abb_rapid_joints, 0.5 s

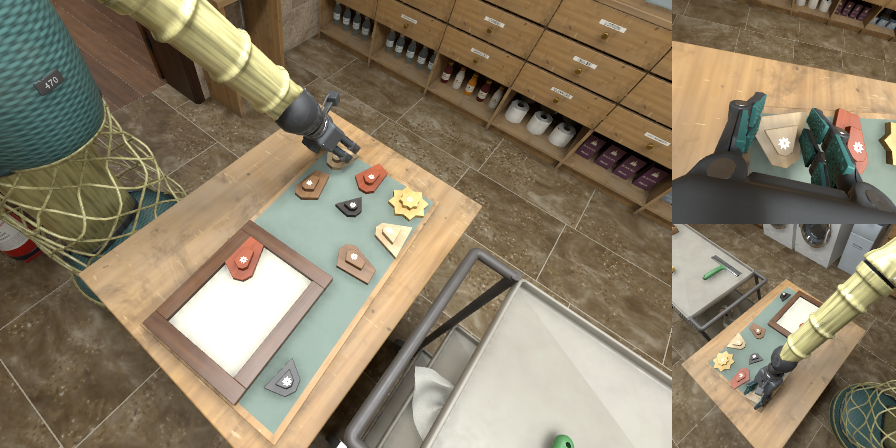R joints 128 -8 29 96 -122 9 -98, 782 220 53, 28 55 -79, 89 -46 0, 56. Torso joints 595. Camera 944 -376 676, -13 51 -85, 93 36 7
MoveAbsJ [128.5,-8.0,28.6,96.3,-122.2,8.8,-98.3], vmax, fine, tool0;
g_MoveTo 55.9;
Set_torso [595.1];

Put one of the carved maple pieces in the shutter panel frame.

MoveAbsJ [128.3,-7.9,28.5,96.2,-122.4,9.1,-98.5], vmax, fine, tool0;
g_MoveTo 15.8;
